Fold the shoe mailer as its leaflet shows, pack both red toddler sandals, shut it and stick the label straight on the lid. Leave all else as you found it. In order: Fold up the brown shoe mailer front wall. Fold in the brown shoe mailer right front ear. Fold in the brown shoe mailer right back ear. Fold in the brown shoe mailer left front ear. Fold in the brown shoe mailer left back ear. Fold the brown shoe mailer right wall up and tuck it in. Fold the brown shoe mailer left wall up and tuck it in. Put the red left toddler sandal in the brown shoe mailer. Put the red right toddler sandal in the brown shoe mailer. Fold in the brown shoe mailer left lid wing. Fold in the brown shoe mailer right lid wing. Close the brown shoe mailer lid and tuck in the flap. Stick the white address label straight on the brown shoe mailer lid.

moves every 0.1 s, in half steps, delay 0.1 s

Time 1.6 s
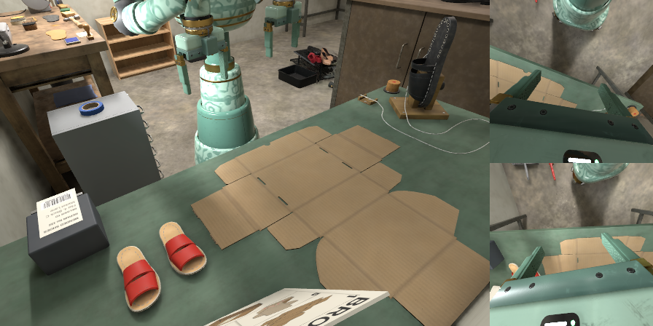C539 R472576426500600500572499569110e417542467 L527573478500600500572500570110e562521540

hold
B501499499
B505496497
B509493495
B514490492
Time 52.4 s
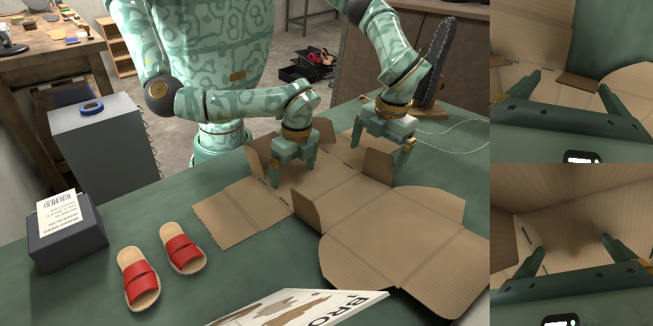C539 R526625389501600500583499556109e453568394 L575610387498600503557504418110e576540456

R498522498500500502500 L473466539515500510500
L471470545515500510500
L468480549515500510500
L468488551515500510500
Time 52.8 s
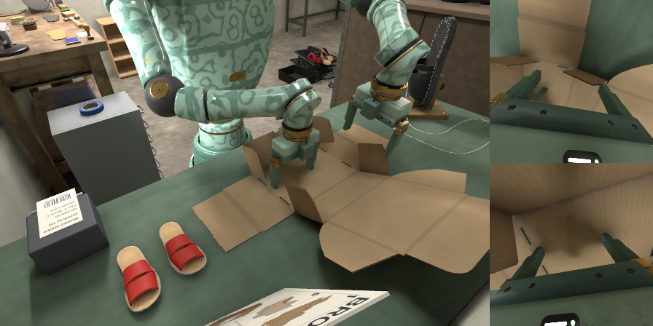C539 R526625389501600501583499556110e454568394 L570601395493599510556513418110e582535459

L466500548511500509500
L469510545
L473520541502504502500
L478526536498506500500
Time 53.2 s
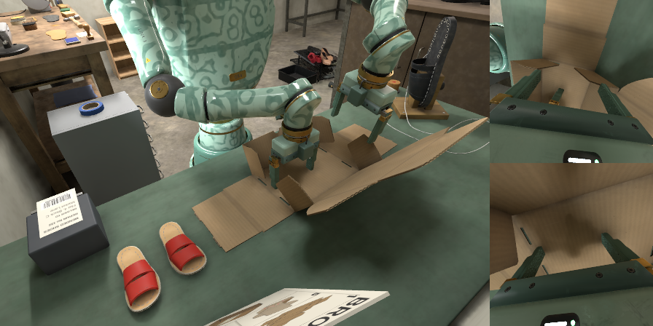C539 R526625389501600500583499556110e454568394 L563598404490599514556517419110e588534465

L483528526498504500500
L490526515498502500500
L495524507500502500500
L498522504502502502500
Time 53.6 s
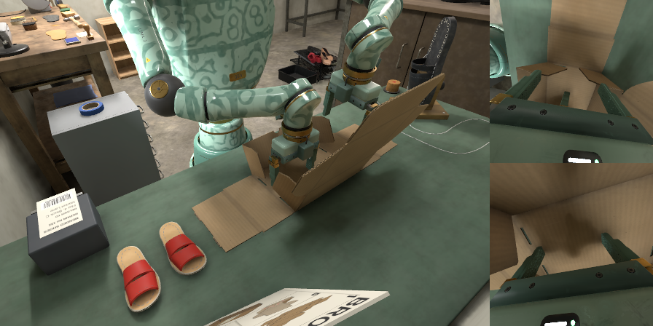C539 R526625389501600500583499556110e454568394 L560600409495600507555509417110e591536470

L498520502504500504500
L498518502505500505500
L500518502
hold
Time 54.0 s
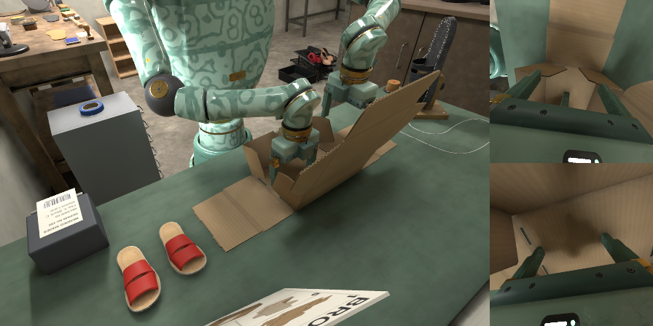C539 R526625389501600500583499556110e454568394 L560601409497600505555506417110e591536471

L500518502
L495518505
L493518511509498507500
L490516515511498509500
L488516515511496507500
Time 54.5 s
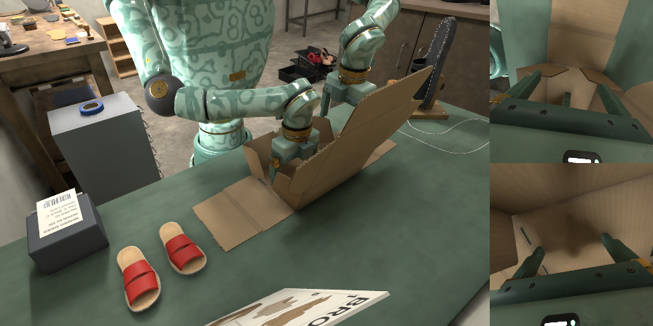C539 R526625389501600500583499556110e454568394 L559601410496600505555507417109e592536471

L488516515511496507500
L490514513511496507500
L495514509505498505500
L500514504500498500500
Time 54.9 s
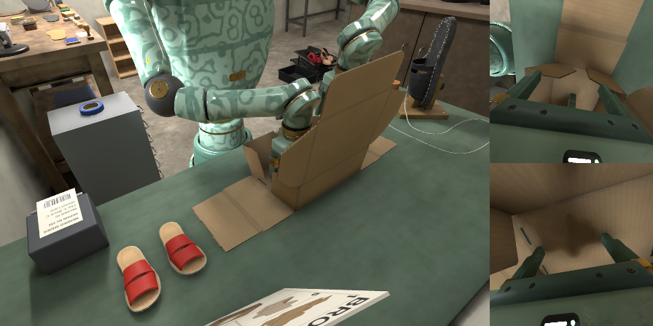C539 R526625389501600500583499556110e454568394 L556602413493599510557512419110e592537471

L500512500496498498500
L502512500496500498500
L502510500
hold
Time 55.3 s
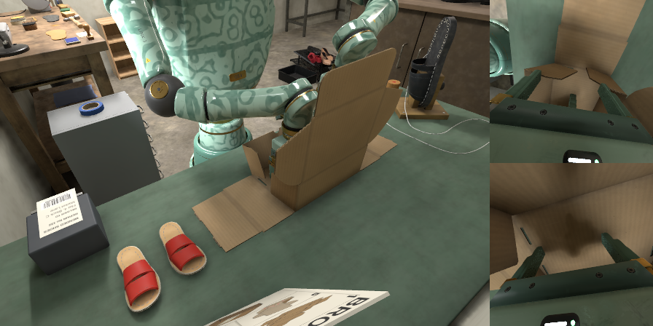C539 R526625389501600500583499556110e454568394 L556603414496600506558507419110e592537473

hold
L500510496502500500500
L501508492500500500494
L501510490500500500500
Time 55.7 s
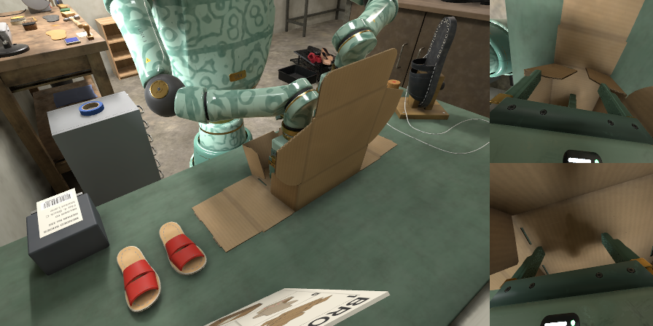C539 R526625389501600500583499556110e454568394 L556603414496600506557507418110e592537473

R496520498500500502460 L501510488500500500489
R496504502500498502460 L501512488
R496482504500496502460 L501512490500500500494
R498434500500496502460 L501514490500500500500
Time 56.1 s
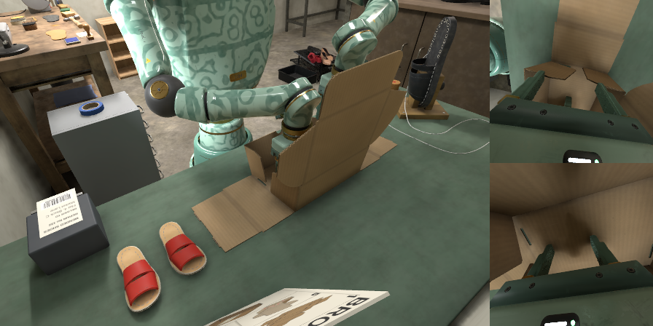C539 R526625389500600500582500557065e454568394 L556603411497600505558506419092e592537471

R500392498500498500460 L499514492498502500495
R493382491500498500469
R478392479 L500514498502500502500
R449430456 L498516500
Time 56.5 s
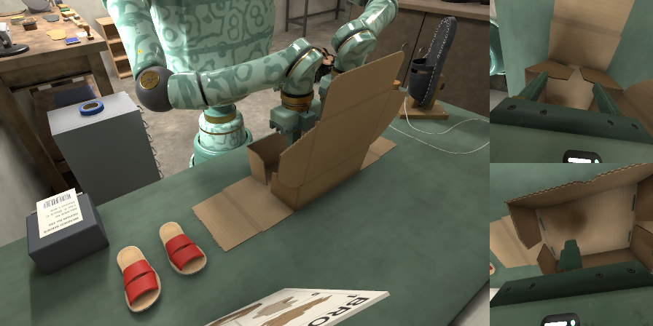C539 R524603388501600500581500559000e453561387 L556603410498600503557503418085e591537471

R421470434
R406492423 L500518502
R403500420 L500518502
R404508422e412502496
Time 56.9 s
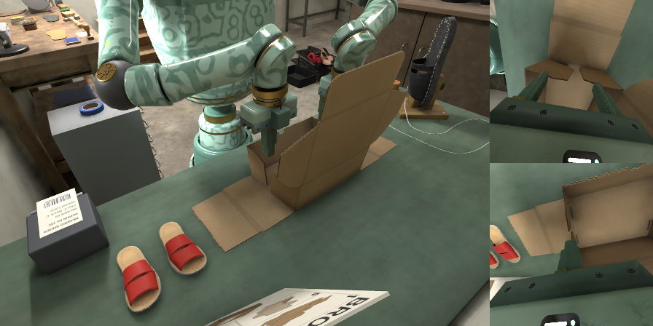C539 R507596374500600500581500559000e438554379 L556603410498600502558503418085e591537471

R408516425e419508505
R410534429e426512514
R411552433
R415560438
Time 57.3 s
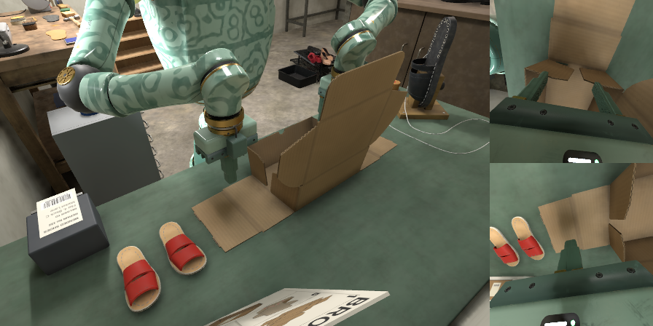C539 R486602358500600500581500559000e420555379 L556603410498600503558503418085e591537471

R420566442
R443586457
R469598476
R489572491
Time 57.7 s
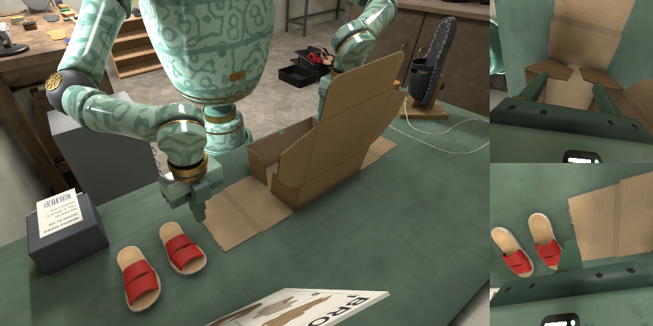C539 R471618347500600501581500559000e410559384 L556603410498600503558503418085e591537471

R500534498
R504516500
R506510501
R509506505
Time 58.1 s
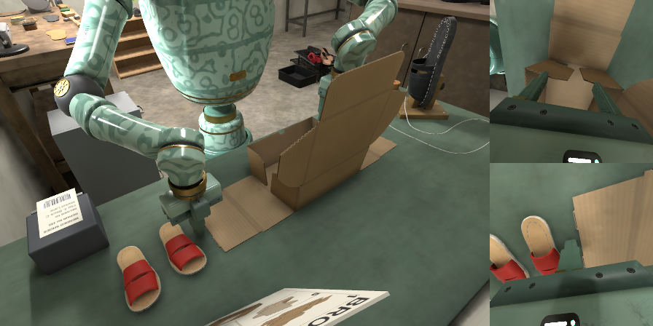C539 R470626347500600500581500559000e411563387 L556603410498600503558503418085e591537471

R513504508
R515506510
R515506508
R513506508
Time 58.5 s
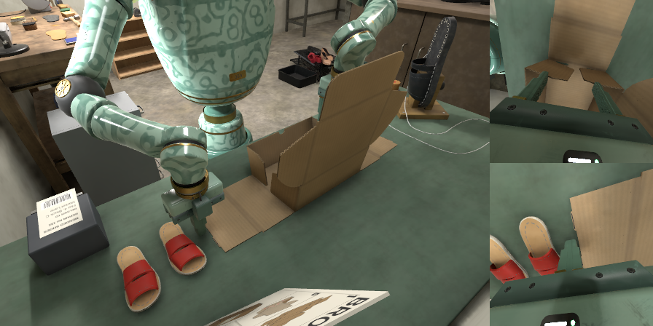C539 R471626347499600499581501559000e411563387 L556603410498600503558503418085e591537471

R511506505502500498500
hold
hold
R510500503
R510494503
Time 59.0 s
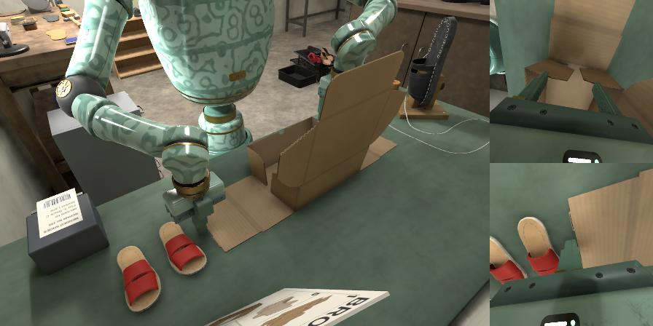C539 R472626348500600499581501558000e412563387 L556603410498600503558503418085e591537471

R506486501505500493500
R506480503510500485500
R509474505514500480500
R513468506519500476500
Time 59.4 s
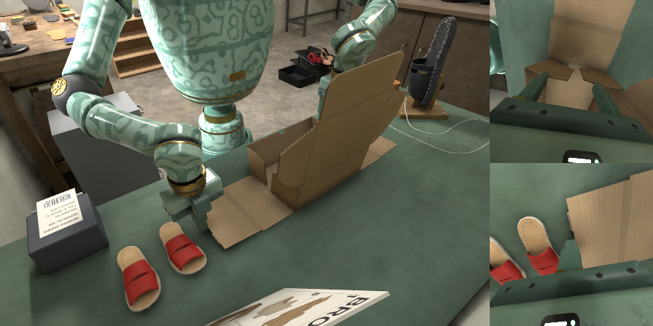C539 R472623348507600504581492558000e410562387 L556603410498600503558503418085e591537471

R519462510519500474500
R523460513519500472500
R528462517519500472500
R534466522519500472500
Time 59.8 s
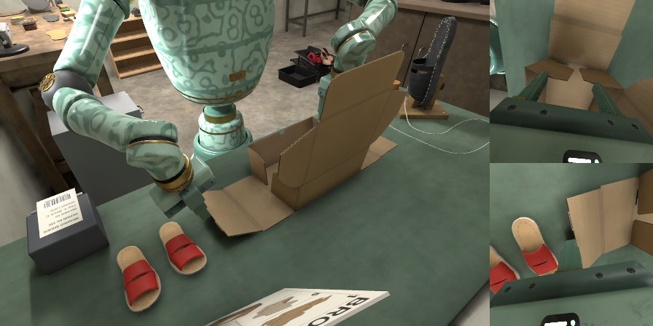C539 R475614350525595518577469556000e406560386 L556603409498600503558503418085e591537471

R537472524519500474500e503512506
R539478525517500478500
R541484527514500484500
R541490527507500489500
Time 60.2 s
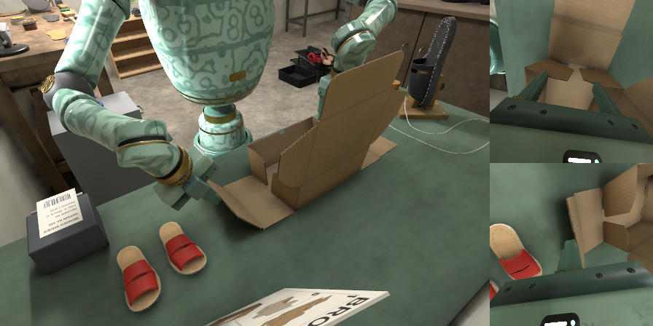C539 R482608355541586529570449551000e406561387 L556603410498600503558504418085e591538471

R532522522502500498500
R524558517498500504500
R517572512495500507500
R513566510495500507500
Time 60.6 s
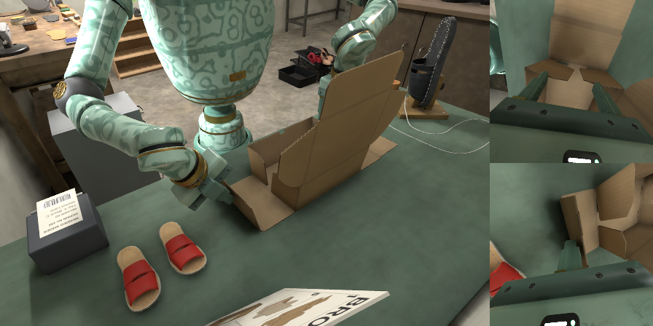C539 R488615359542586530569448550000e409565389 L556603410498600503557504418085e591537471

R509544505
R505520505
R509488507
R513458508
